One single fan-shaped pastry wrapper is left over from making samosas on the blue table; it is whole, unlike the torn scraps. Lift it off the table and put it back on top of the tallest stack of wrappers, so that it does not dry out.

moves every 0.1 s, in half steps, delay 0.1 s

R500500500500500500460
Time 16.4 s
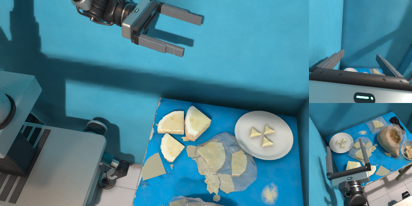C555 R521637399591507458459495409128e406566400

R492520491494498506460
R478552478484494516460
R465584466475490527465
R455604458467486534500
R450614454464486536500
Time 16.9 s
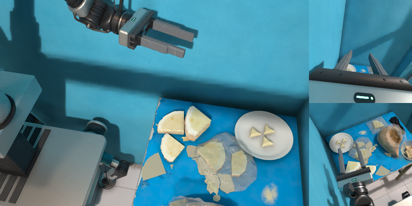C555 R518645396591511461462484409061e407566399

R449618453464486536500
R450620451462486537500
R450618451464486539500
R449618450464486539500
R448618451465486538500
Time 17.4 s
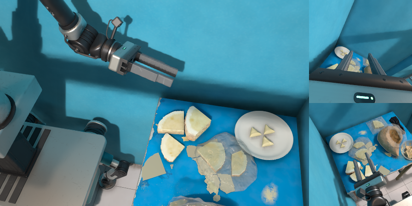C555 R508668387590525465479455413061e411568400

R449618453465486538500e543534521
R449618453465486538500e547540526
R449618453464486539500
R449618453464486539500
R449618453464486539500
